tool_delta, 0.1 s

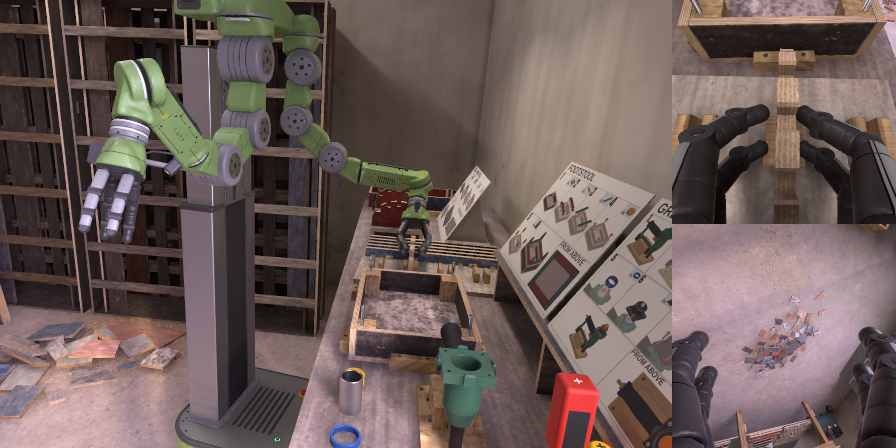R -357 234 732, -10 91 -41, 25 -37 -89, 126, tips 18 -74 147, 18 74 147, -18 74 147, -18 -74 147. L 265 482 1432, -13 74 -66, -98 0 19, 22, tips 18 17 147, 18 -21 146, -18 -22 146, -18 20 147. Base. Camera 571, 1 27 96, 100 -4 0

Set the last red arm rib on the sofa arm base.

R499500500t500500500i500500500m500500500r500500500 L498500502501500500491t500494500i500504501m500504501r500495500 B500500500
